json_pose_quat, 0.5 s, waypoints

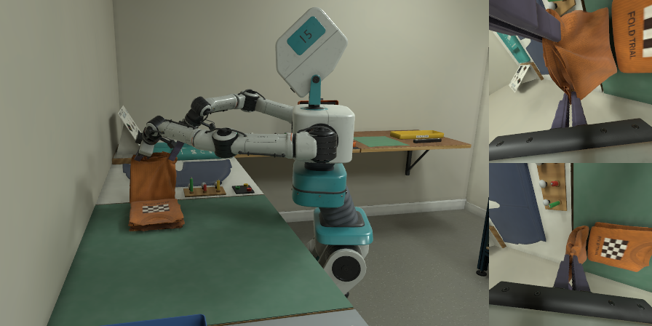R 635 -75 1017, 53 -18 -83, -16 94 -31, 8. L 774 -56 1016, 54 -58 -61, -1 71 -70, 6. Base. Camera 131 1521 1416, 12 -96 -25, -99 -13 1
{"right": {"position": [0.635, -0.075, 1.017], "rotation": [0.260, -0.122, 0.949, -0.131], "gripper": 0.008}, "left": {"position": [0.774, -0.056, 1.016], "rotation": [0.258, -0.112, 0.889, -0.361], "gripper": 0.006}, "base": [0.000, 0.000, 0.000]}

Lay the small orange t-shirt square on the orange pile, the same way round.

{"right": {"position": [0.633, -0.071, 1.018], "rotation": [0.258, -0.121, 0.950, -0.127], "gripper": 0.007}, "left": {"position": [0.772, -0.049, 1.017], "rotation": [0.257, -0.117, 0.890, -0.357], "gripper": 0.004}}
